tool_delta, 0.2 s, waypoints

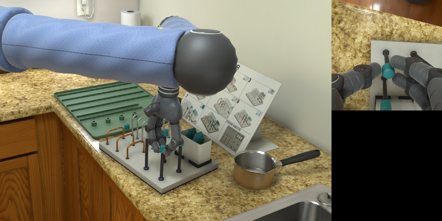R 22 695 1213, -4 100 3, -65 -5 76, 14, tips 0 -20 176, 15 14 178, -15 19 178. Base. Camera 839, 2 43 90, 100 -4 0

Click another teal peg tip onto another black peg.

R501500501500500500504t500499500i500505500m500501500 B500500500
